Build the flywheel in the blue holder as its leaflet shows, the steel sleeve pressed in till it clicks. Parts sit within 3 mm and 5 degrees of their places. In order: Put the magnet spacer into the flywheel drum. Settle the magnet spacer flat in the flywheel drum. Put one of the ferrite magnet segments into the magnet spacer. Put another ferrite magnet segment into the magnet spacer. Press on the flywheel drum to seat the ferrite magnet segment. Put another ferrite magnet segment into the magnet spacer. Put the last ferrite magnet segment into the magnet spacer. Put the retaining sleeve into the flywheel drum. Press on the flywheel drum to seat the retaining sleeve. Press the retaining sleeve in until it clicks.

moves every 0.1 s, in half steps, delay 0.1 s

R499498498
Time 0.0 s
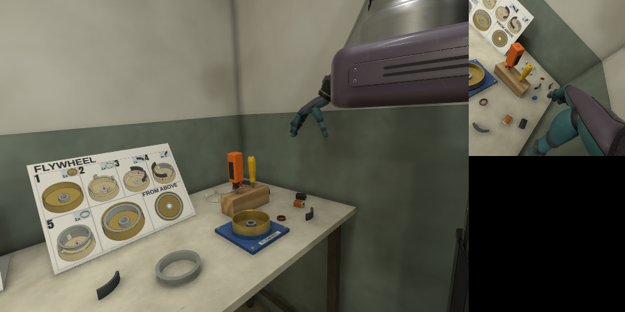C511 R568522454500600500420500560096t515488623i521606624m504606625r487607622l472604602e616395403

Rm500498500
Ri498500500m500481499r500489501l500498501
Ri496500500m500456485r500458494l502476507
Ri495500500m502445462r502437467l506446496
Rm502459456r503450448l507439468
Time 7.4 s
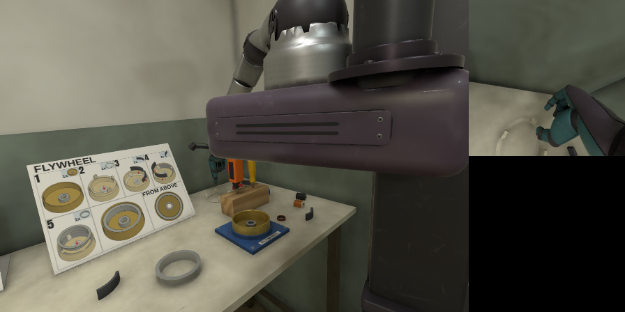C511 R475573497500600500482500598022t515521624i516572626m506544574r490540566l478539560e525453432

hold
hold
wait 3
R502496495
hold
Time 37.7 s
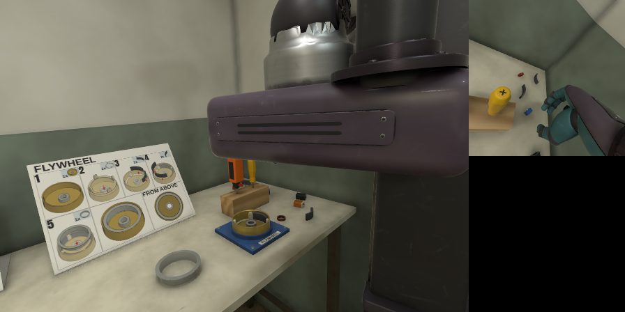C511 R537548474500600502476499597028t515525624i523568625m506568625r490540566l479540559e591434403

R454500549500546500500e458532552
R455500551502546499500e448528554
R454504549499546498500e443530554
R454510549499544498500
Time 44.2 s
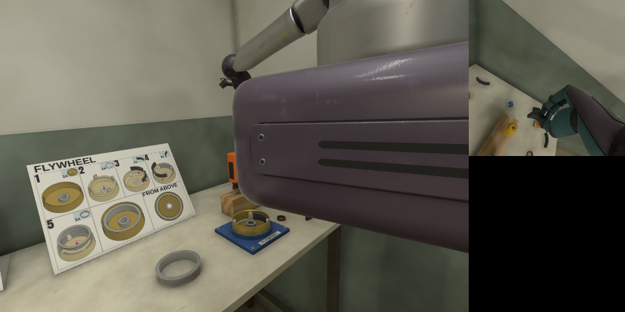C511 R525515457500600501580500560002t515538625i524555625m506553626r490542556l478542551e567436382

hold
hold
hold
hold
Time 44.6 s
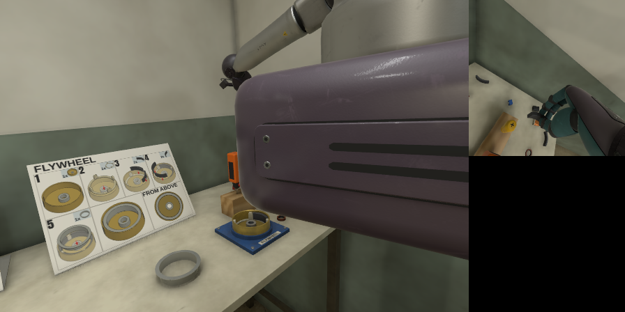C511 R525515458500600500580500560002t515538625i524555625m506553626r490542556l478542551e567436382

R501506488500494500500
R502518484500486500500
R503536472500476500500
R502546462500466500500
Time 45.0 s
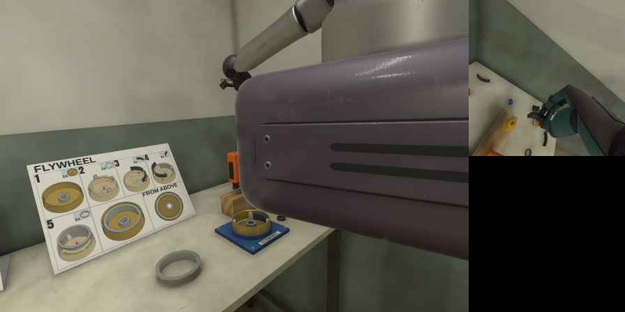C511 R525517456500600500577500564002t515538625i524555625m506553626r490542556l478542551e570436381

R503556453500460500500
R502560451500456500500
R504564450501456502500e547514483
R504566450501454502500e547518483
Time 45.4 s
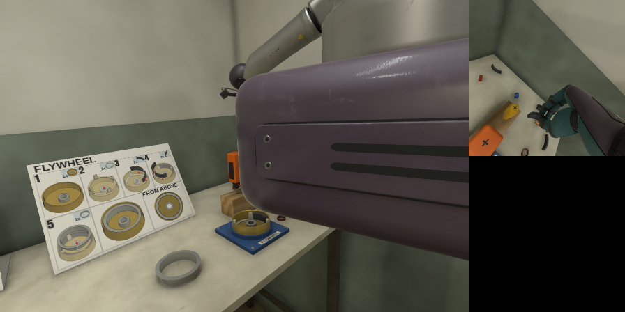C511 R525527449500600500559500580002t515538625i524555625m506553626r490542556l478542551e577437379

R504564450501454502500e547520483
R504564450500454500500e542524485
R504564450500454500500
R504564450500454500500
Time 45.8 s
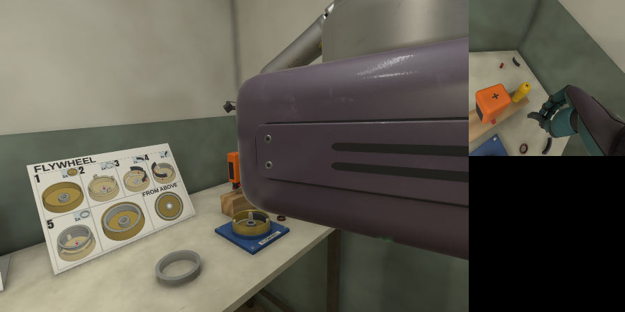C511 R526538441500600500538500592002t515538625i524555625m506553626r490542556l478542551e583440377

R504566450500454500500
R502564451500456500500
R497564451501456502500e535538486
R493564451501456502500e534542487
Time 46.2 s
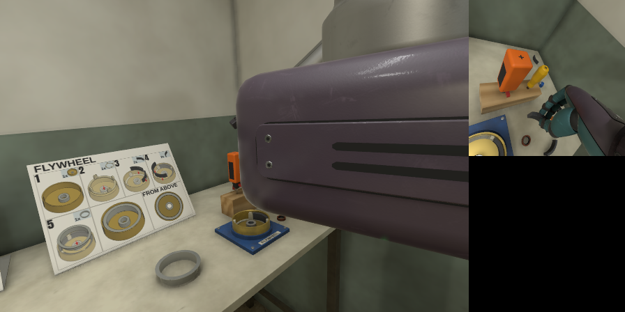C511 R526551432500600500508500600002t515538625i524555625m506553626r490542556l478542551e590445374

R484562450501454502500e527544492
R472558453500454500500e515540500
R455548459500454500500e500536509
R443538466500456500500e487530515
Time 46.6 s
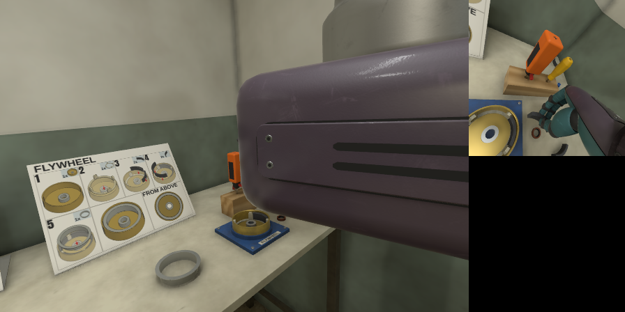C511 R524561425500600500483500599002t515538625i524555625m506553626r490542556l478542551e594451373

R430522477500456500500
R425512484500456500500
R420506488502454499500
R423510491501456502500
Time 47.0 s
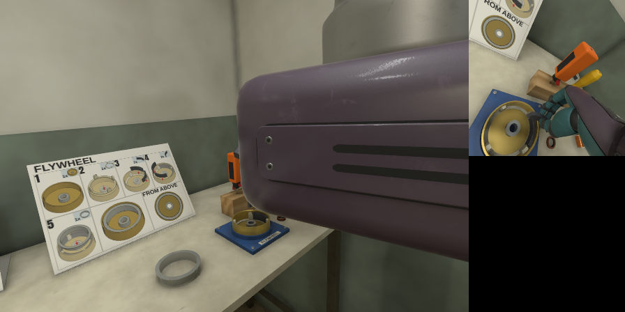C511 R513566420500600500457500590002t515538625i524555625m506553626r490542556l478542551e589454377

R441518491501462502500
R464520494500472500500
R485516496500484500500
hold
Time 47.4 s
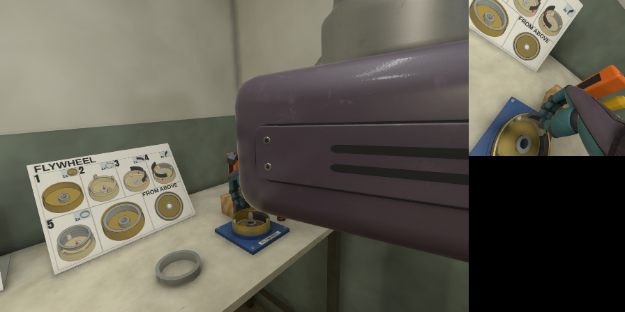C511 R502569419500600500437500578002t515538625i524555625m506553626r490542556l478542551e581454382

R499500498
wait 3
R499498498
hold
R498498501t500512496i498494498m500494498r499501499
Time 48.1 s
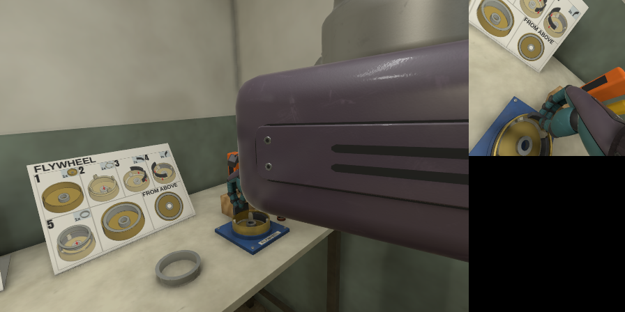C511 R501570419500600500435500576002t515538625i524555625m506553626r490542556l478542551e580455382

hold
hold
R501498497
hold
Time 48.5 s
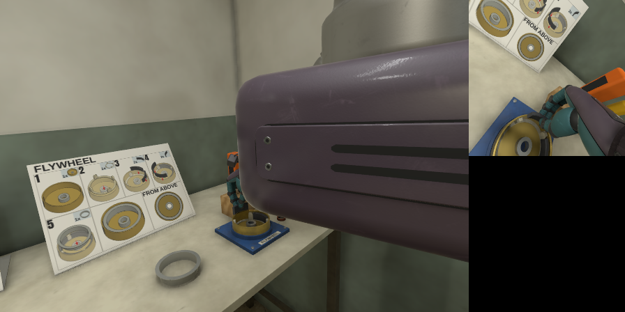C511 R501570420500600500435500576002t515538625i523555625m507553627r489543556l478542551e579455382

hold
R500500496504496500500
R502502495507494501500
R502502495510492502500e530530489
R503502497510492502500
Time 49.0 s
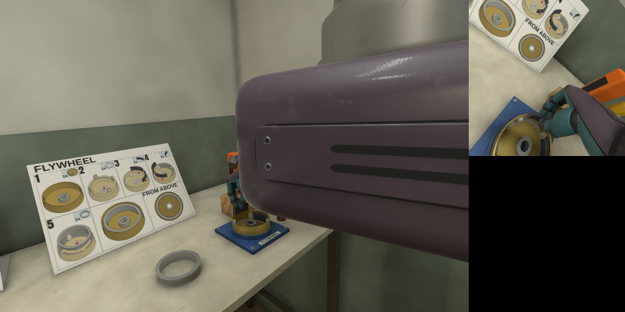C511 R501571419500600503433498574002t515538625i523555625m507553627r489543556l478542551e581456382

R501504497507492501500
R501508497
R499510498
R501510497
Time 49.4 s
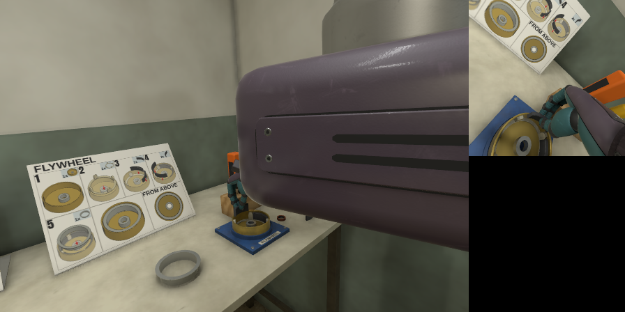C511 R501572419499600506430495571002t515538625i523555625m507553627r489543556l478542551e584460380

R500510496
R500510496
R499510498
R500508500
